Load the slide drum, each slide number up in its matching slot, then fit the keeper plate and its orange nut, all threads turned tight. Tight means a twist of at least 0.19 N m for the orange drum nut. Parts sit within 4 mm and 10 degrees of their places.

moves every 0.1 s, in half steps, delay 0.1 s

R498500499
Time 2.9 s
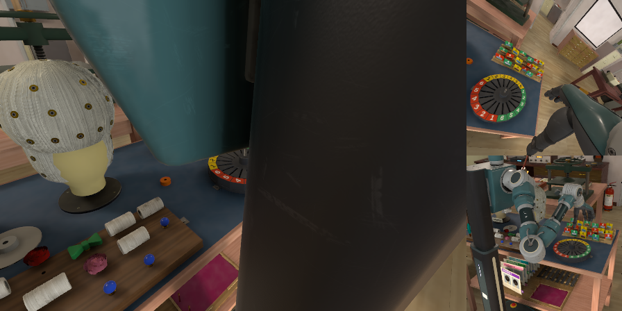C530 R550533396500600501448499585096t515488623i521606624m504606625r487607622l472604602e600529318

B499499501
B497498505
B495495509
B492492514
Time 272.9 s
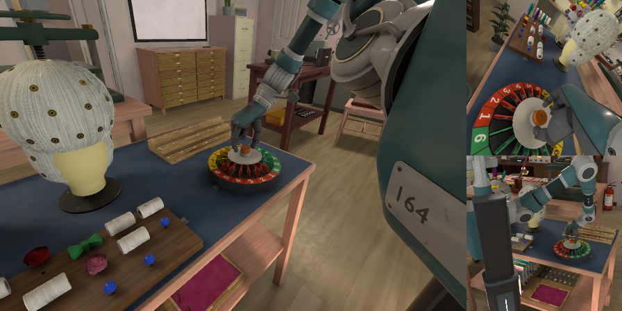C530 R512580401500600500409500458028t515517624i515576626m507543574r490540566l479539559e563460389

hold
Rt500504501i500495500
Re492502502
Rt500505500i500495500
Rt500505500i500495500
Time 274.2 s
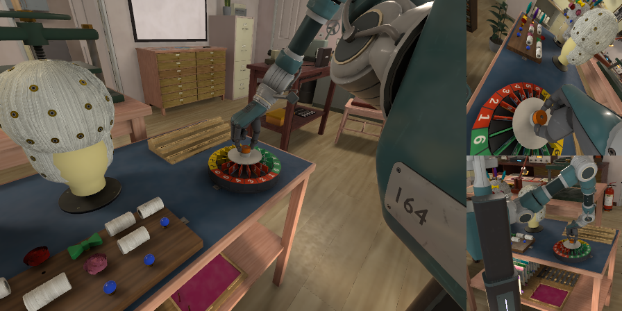C530 R511580401500600500405500468016t515521625i515561626m507543574r490540566l479539559e564460388

R502500499502572499500t502525493i503481491r500500497
R500498500502572501500t503525493i504479491m500500497l501500497
R499498498500570500500m500500497r500500497
R501500496500570500500m500500497r500500497l501501497e619590479
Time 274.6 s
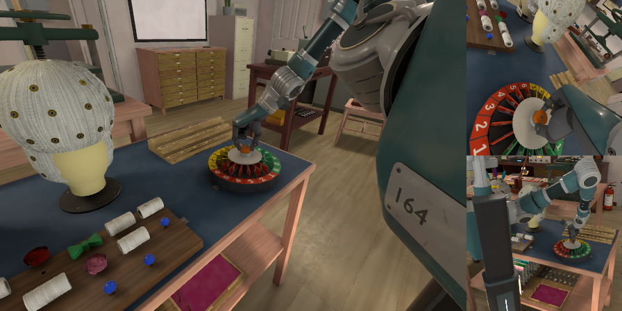C530 R512580402500600500402500520013t514524624i516561625m507543571r490540563l479539557e585468385

R501500496499576498500m500500497e595596483
R499500496500582500500i503479492m500500497r500500497l500500498e557586495
R498500499500590500500t506522494m500500497l500500498
R498500499502598499500
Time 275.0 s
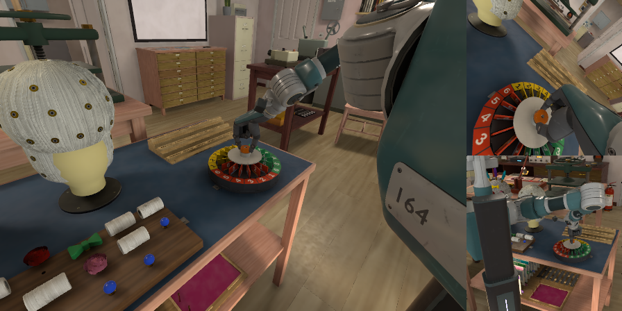C530 R512580402500600499431500572012t512526624i517563625m507544567r490540559l479540554e600487383

R497500497501606498500i502477491m500500497r500501498l500501498
R495500497499612498500
R496500499499616498500e406560566
R498500499501616498500t505520494i504478492m500501499r500501499l500501499e397558558
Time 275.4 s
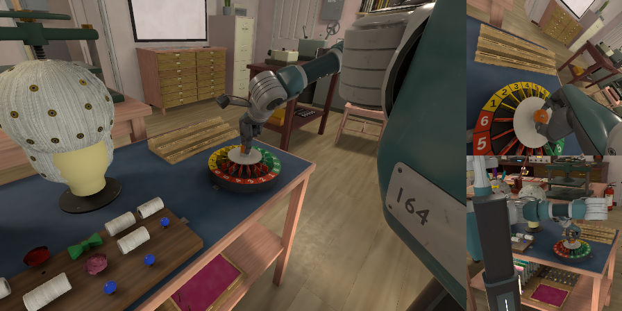C530 R513580402499600499505501600012t514526624i515563625m507544564r490541557l479541552e588502394

R495500497501616498500
R495498497501616498500
R496500499499616498500m500501499r499501499
R496500499500618500500
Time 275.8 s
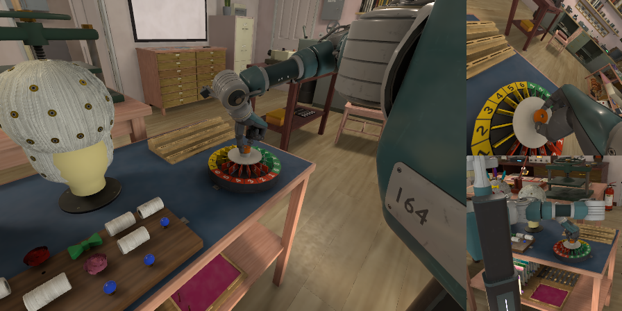C530 R513580401500600499578500562013t515526624i516563625m507545563r490542557l478541551e570510401

R495500497502618499500
R496500499502618499500
R494500500500616500500
R496500499501618502500i504477491r500501499
